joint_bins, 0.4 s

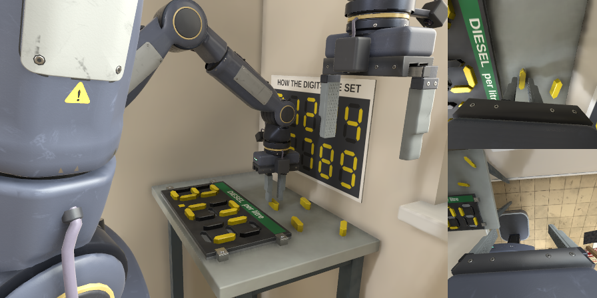R joints -24 13 -5 91 -18 83 22, 422 -170 277, 0 0 -100, 0 -100 0, 110. L joints -13 52 -23 76 -3 53 81, 572 218 27, 0 0 -100, 99 -16 0, 22. Torso joints 536. Base. Camera 102 -439 360, 42 87 -25, 90 -44 0

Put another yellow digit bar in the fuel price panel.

128 128 128 128 128 128 128 255 130 132 128 127 129 125 128 0 128 128 128 128
